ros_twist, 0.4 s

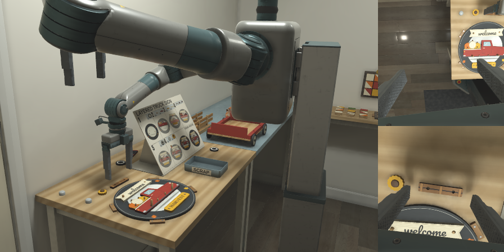R 581 37 57, 0 0 -100, -18 -98 0, 110. L 485 330 479, 0 0 -100, 0 -100 0, 128. Base. Camera -116 1121 636, 33 -90 -29, -93 -36 2

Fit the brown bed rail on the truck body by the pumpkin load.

right_twist: {linear: {x: -0.001, y: 0.000, z: -0.076}, angular: {x: -0.01, y: 0.01, z: 0.00}}
right_gripper: {position: 0.110}
left_twist: {linear: {x: 0.000, y: 0.000, z: 0.000}, angular: {x: 0.00, y: 0.00, z: 0.00}}
left_gripper: {position: 0.128}
cmd_vel: {linear: {x: 0.000, y: 0.000}, angular: {z: 0.000}}
